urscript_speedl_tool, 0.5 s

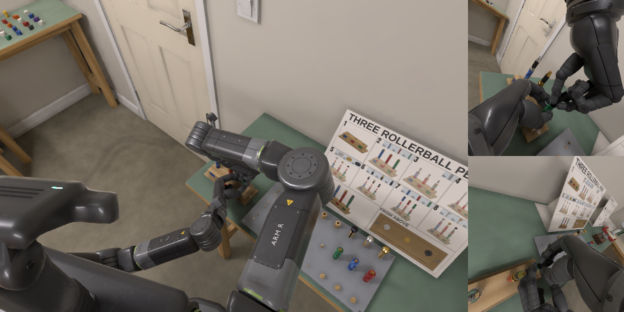R -5 774 521, 0 100 0, 100 0 2, 1, tips 8 38 123, 24 52 124, 7 56 125, -10 40 59, -21 39 54. L -10 811 519, 80 31 52, 54 0 -84, 9, tips 14 -35 123, 24 -58 125, 6 -59 125, -11 -43 56, -22 -42 51. Base. Camera 868, -4 79 61, 100 5 0

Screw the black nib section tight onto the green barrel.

speedl(in_tool([-0.001, 0.000, 0.000, 0.01, 0.01, 0.05]), a=5) # right
rq_move(255) # right
set_thumb([0.008, 0.002, -0.001]) # right
set_index([0.000, 0.002, 0.002]) # right
set_middle([-0.001, -0.002, -0.001]) # right
set_ring([0.000, 0.002, -0.003]) # right
set_little([-0.001, 0.003, -0.004]) # right
speedl(in_tool([0.000, 0.000, -0.001, 0.00, 0.00, 0.00]), a=5) # left
rq_move(255) # left
set_thumb([0.000, 0.000, 0.000]) # left
set_index([-0.002, 0.002, 0.000]) # left
set_middle([0.001, 0.002, -0.002]) # left
set_ring([0.000, 0.000, 0.000]) # left
set_little([0.000, 0.000, 0.000]) # left
set_base([0.000, 0.000, 0.000])
